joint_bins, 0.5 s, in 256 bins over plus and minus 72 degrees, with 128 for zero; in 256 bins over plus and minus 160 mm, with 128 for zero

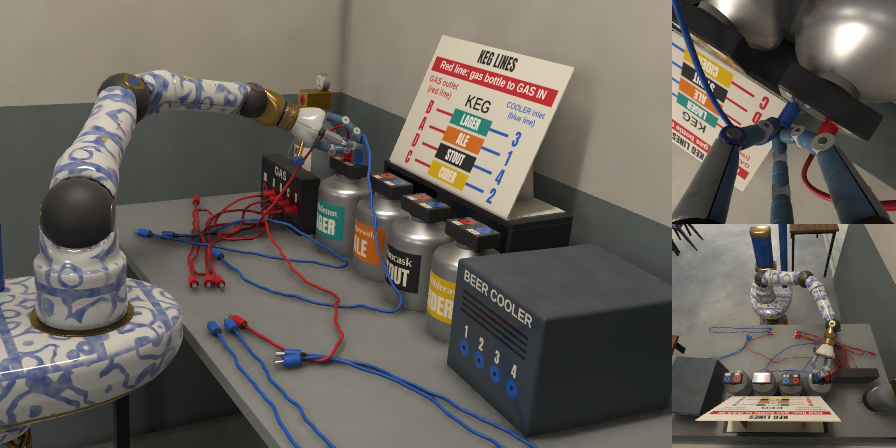R joints -68 68 -63 61 -9 35 -20, 729 325 1005, 88 -30 -38, 28 96 -10, 7, tips 0 -13 148, -3 5 144, -15 2 148. Torso joints 466. Base. Camera -212 -1285 1478, 46 82 -33, 88 -47 6

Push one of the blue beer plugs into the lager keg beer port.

128 130 126 127 132 128 126 0 128 128 128 128 128 128 128 128 128 128 128 128 128
